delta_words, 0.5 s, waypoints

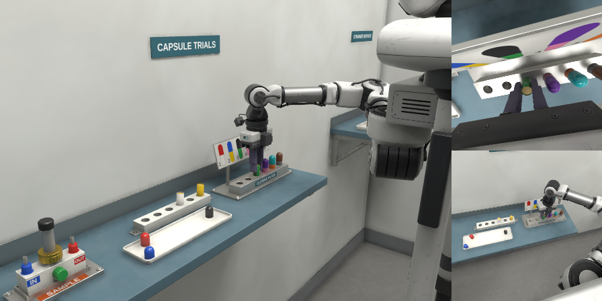R 94 422 1214, 1 100 -1, 63 0 78, 19. Base. Camera 484, 0 29 96, 100 0 0

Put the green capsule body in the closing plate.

R down 2 tipaway 0 open 15 B500500500
